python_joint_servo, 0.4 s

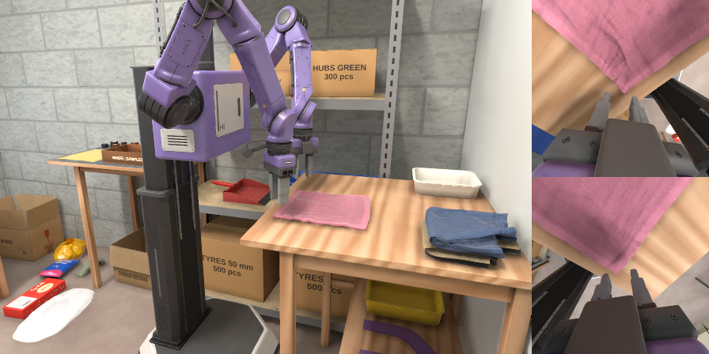R joints 149 12 29 137 -44 -35 32, 327 -126 68, 0 0 -100, 72 -70 0, 36. L joints 149 10 30 136 -42 -34 25, 328 116 68, 0 0 -100, -80 -61 0, 36. Torso joints 709. Base. Camera 618 -1017 393, -33 90 -28, 94 34 -1
right.servo_j([2.597, 0.205, 0.505, 2.388, -0.762, -0.611, 0.565])
right.gripper.move(0.036)
left.servo_j([2.596, 0.167, 0.529, 2.373, -0.731, -0.599, 0.444])
left.gripper.move(0.036)
torso.move(0.709)
base.move(0.000, 0.000, 0.000)

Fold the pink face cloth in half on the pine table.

right.servo_j([2.569, 0.316, 0.564, 2.391, -0.825, -0.744, 0.313])
left.servo_j([2.578, 0.259, 0.583, 2.375, -0.780, -0.716, 0.236])
